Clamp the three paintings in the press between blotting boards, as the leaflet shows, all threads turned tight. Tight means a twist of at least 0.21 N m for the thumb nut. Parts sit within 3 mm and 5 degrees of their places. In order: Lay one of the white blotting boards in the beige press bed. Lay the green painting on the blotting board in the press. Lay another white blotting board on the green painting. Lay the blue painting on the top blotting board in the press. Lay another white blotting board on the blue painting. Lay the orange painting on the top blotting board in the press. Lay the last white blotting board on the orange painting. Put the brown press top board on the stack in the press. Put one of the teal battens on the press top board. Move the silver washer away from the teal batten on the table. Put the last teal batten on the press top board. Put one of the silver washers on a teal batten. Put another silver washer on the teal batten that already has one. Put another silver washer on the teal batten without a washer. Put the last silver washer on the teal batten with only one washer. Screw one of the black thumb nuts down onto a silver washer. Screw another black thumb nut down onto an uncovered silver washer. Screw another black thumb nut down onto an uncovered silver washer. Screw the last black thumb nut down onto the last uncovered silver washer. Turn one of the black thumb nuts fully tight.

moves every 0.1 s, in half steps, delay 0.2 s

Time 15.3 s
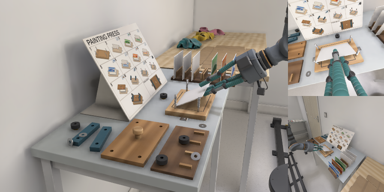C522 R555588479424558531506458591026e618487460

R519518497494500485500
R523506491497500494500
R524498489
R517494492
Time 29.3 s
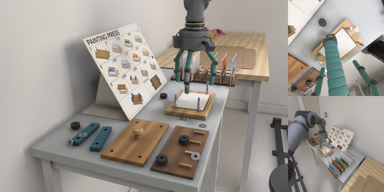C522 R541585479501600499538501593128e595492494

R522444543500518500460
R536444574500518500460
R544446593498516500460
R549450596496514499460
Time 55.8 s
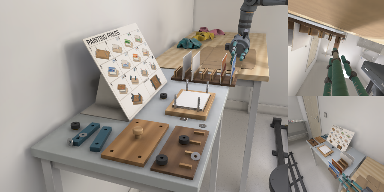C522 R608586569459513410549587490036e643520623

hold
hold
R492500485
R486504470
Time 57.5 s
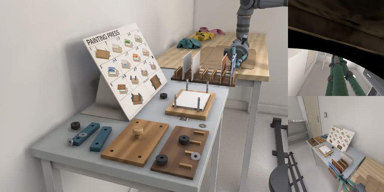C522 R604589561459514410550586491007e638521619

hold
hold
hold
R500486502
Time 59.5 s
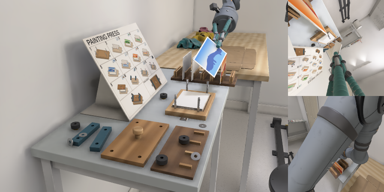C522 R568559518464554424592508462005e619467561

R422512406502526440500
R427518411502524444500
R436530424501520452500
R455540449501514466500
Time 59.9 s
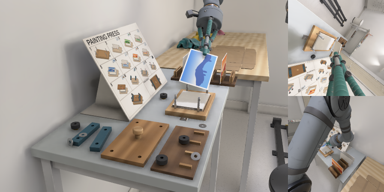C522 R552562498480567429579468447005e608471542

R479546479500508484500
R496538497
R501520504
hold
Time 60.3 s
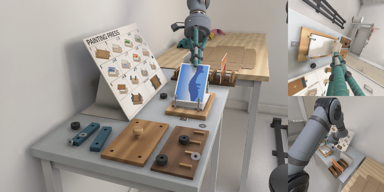C522 R546571491486570430569456443005e599479537

hold
hold
R500504502
R500506502
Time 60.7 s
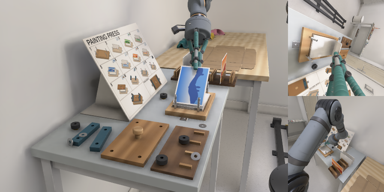C522 R546571491486570430569456443005e599479537

hold
hold
hold
R500502500500500500520
hold
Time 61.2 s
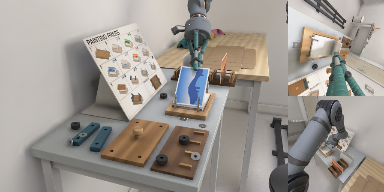C522 R546572491486570430569456443005e599480537

R500500500
hold
hold
hold
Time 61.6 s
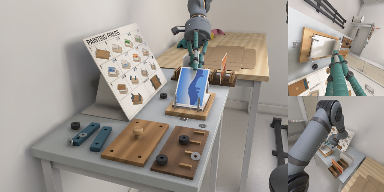C522 R546572491486570430569456443025e599480537

R503510508500502502500
R509528521499504504500
R512548532501504504500
R513560534503506506500
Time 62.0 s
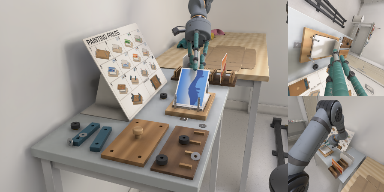C522 R546574493485570430569457442026e599480537

R512560530503508506500
R511556524503508506500
R508548517503506506500
R505542511503504505500
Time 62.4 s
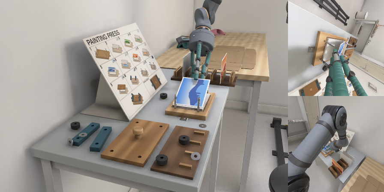C522 R549587500477570432568462437026e596485543

R505530511504504503500
R506516513508504501500
R506506515519502497500
R505500507532500488500
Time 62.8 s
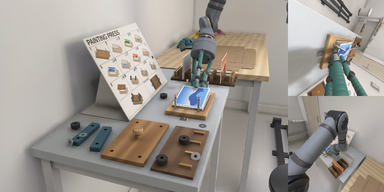C522 R550594503474572436567465434025e595488544

R502500500543500482500
R498502498549500481500
R496502499547502482500
R494504499536502487500
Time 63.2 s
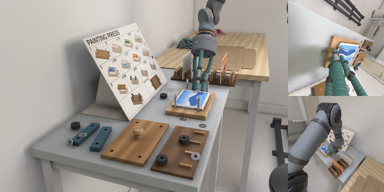C522 R552595504483589457564477427026e598480531

R496506501523502493500
hold
R498502500
R497500494
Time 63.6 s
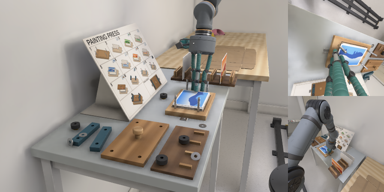C522 R551596503489596474562486423026e598480522

R496500487
R494500483
R496500487
R497500494
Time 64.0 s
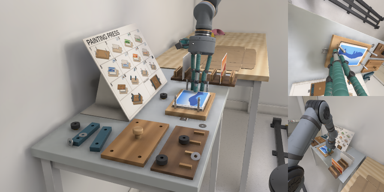C522 R550596501489596474562486423025e598480521

hold
hold
R500476500
R500450502500502498500
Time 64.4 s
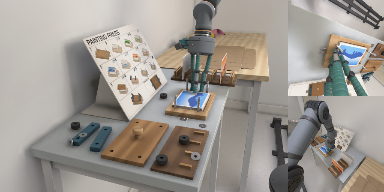C522 R550596500489596474562486423026e597481520

R501424506500504498500
R500410516502508498500
R499416548504514499500
R499434581508518497500
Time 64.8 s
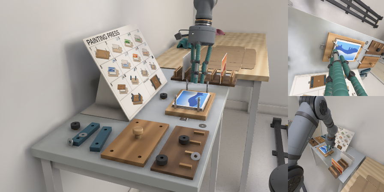C522 R549581502489596475559486421026e604473521

R498454605511522495500
R497468611513524494500
R499476613513526492500
R498478615511526491500
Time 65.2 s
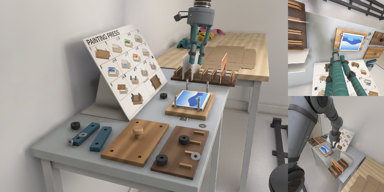C522 R549570519487598482548490413026e609468526

R498486617512528489500
R498494617512528489500
R499502609510526487500
R498508601508524489500
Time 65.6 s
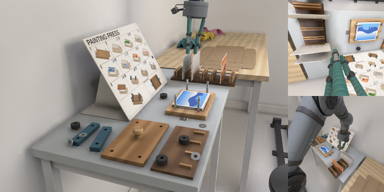C522 R549566543492599492529495405026e609469535

R499510579507520491500
R501508553507514493500
R499502524
R499500508
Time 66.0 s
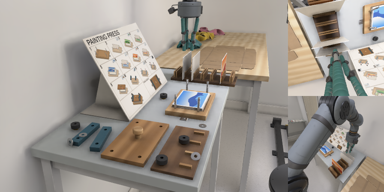C522 R549568563500600498512498401026e603477546

hold
R500500500
hold
hold
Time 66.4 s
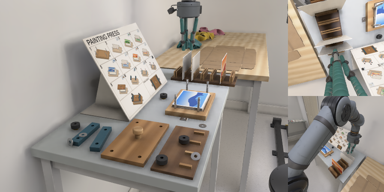C522 R549568564500600499512499401026e603477547

R498500498
hold
hold
hold
R502516500
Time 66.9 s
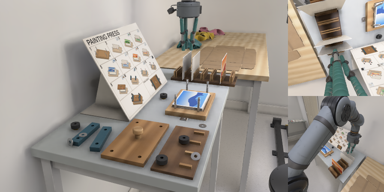C522 R549568564500600499512499401026e603477546

R502534500
R502542500
R500536502
R502520502
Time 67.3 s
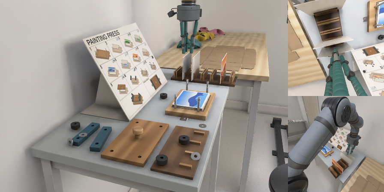C522 R549574564500600499512499401026e602479547

hold
R500500500
hold
hold
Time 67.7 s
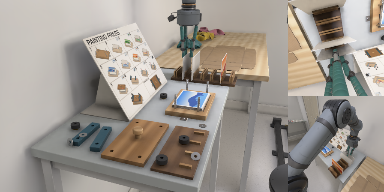C522 R549576564500600499512499401026e601480547

hold
hold
R502500502
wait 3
R500500500500500500474
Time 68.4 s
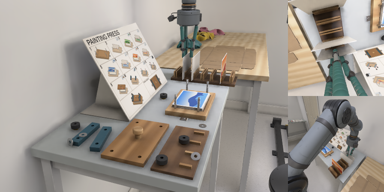C522 R550576565500600499512499401026e601480547

hold
hold
hold
hold
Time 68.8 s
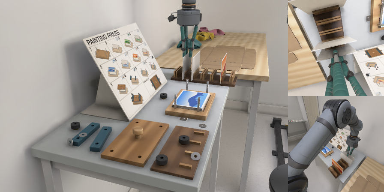C522 R550576565500600499512499401010e601480547

hold
hold
hold
R498494500
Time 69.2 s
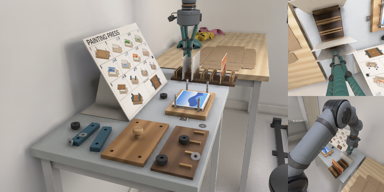C522 R550576565500600499512499401007e601480547

R500474500
R499450496500500502500
R488434472501500504500
R474432442503500508500
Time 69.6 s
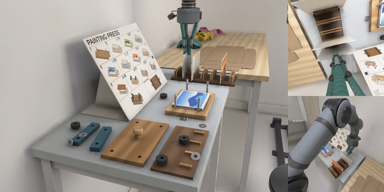C522 R549573565500600499512499401007e602479547

R460446412504500513500
R452462394506500515500
R451472388508498515500
R455472389510488516500
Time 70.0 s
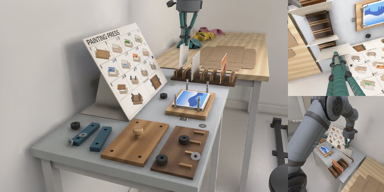C522 R543560551493600502512502401007e605473539

R474472399516460512500
R496476411525430510500
R512480427529414506500
R521482438532408502500
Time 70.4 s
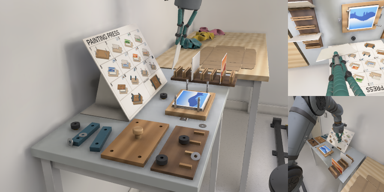C522 R536554526480597510538517409007e608468519

R522486444533408498500
R522488446535408497500
R524494445537410497500
R524498443541412496500
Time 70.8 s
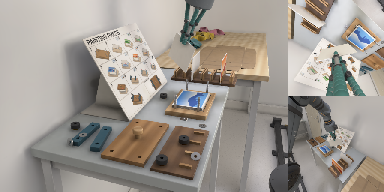C522 R540551514470594517585535460007e618462511

R522502444547414496500
R520506446551416497500
R522510446553420497500
R522514444555422497500
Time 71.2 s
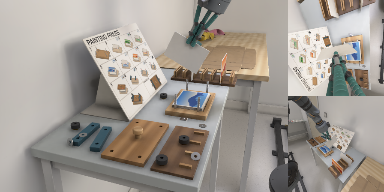C522 R545551502458588524589533532007e625459502

R522516444557422498500
R520520446559424500500
R519534448561428500500
R517550450564434503500
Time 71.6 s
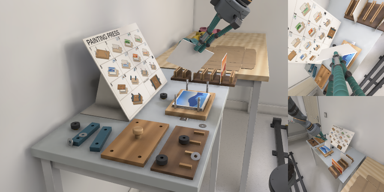C522 R550555491443576530553506584007e629459492

R515568452564442507500
R512580455559450510500
R508580469539466509500
R504574484518484504500
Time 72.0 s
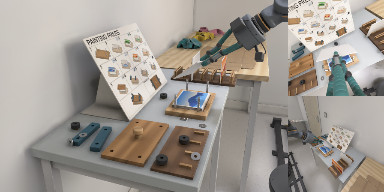C522 R553568481427559534514464592007e625471473

R500562498
R498548502
R500528502
hold
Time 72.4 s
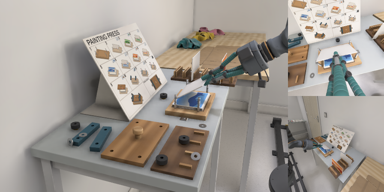C522 R554582479423554533508457590007e620484464

hold
hold
R498506498
R498510498502500500500
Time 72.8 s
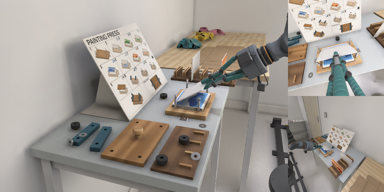C522 R554583480423555533508457590007e619485464

R500506498
hold
hold
hold
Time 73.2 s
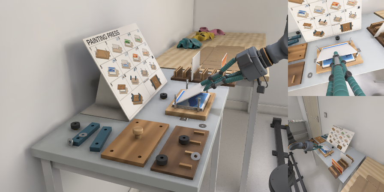C522 R554584479423554534508456590007e619486463

R500502500500500500519
hold
R500500500
hold
hold
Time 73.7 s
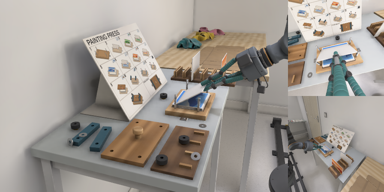C522 R554584479423554533508456590014e619486463

hold
R500502500498500498500
R506518497495500489500
R515536494491500479500
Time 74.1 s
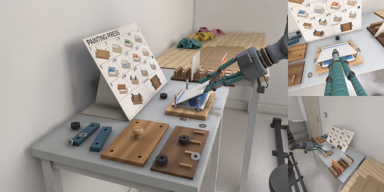C522 R554584479423555533508457590026e619486463

R515542494489500474500
R513536494489498476500
R517526494494498485500
R521514493497500494500
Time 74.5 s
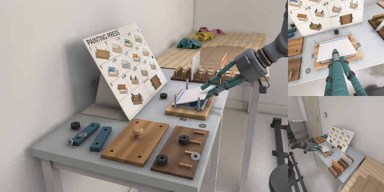C522 R556591478432567530502462592026e617484466

R523502491
R517496492500500498500
R511496495
hold
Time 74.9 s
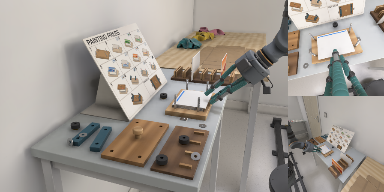C522 R561594476435571528500464593026e618483465

R500500500
hold
R500500502500500500524
hold
R500500500
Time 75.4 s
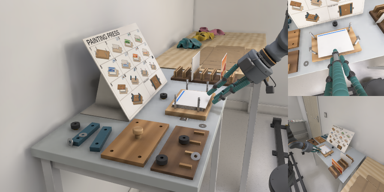C522 R561593476436571528500464593026e619483465

hold
hold
hold
R498500500
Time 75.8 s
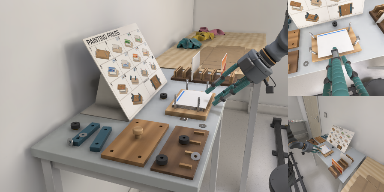C522 R561593476436571528500464593050e619483465

R485498506
R472496512
R472496514
R481496509
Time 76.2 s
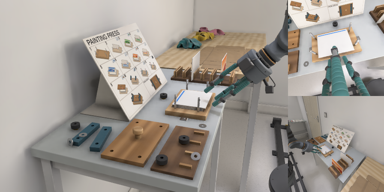C522 R559593477436571528500463593050e617483467

R485496506
R487496504
R491498505
hold
